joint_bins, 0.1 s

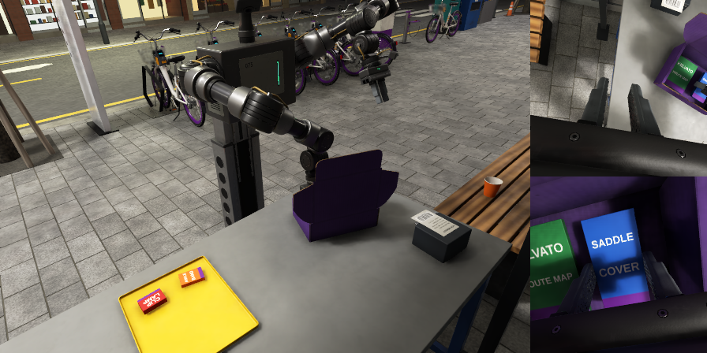R joints 87 4 -123 91 -63 -18 21, 529 -99 33, 24 -11 -96, -40 -92 0, 56. L joints 130 44 -113 135 -72 -4 -6, 492 270 356, 47 -4 -88, -8 -100 0, 25. Torso joints 772. Base. Camera 1166 -811 747, -69 53 -50, 63 77 -7

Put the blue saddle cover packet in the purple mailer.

127 127 128 127 129 127 127 156 128 128 128 128 128 128 128 59 128 128 128 128
